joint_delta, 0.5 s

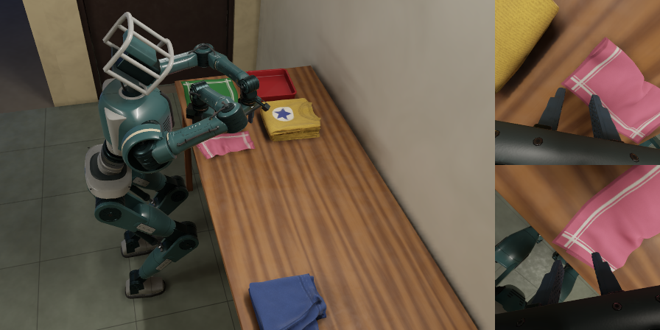R joints 114 7 -101 117 -72 72 42, 280 38 81, 1 1 -100, 89 -45 0, 41. L joints 93 18 -87 87 -89 98 9, 477 50 80, 0 7 -100, -87 -50 -4, 35. Torso joints 255. Base. Camera 15 -1431 1384, 22 67 -71, 96 -26 5

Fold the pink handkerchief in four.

R461467502469465506313500 L486533490538487491326500 B500500500
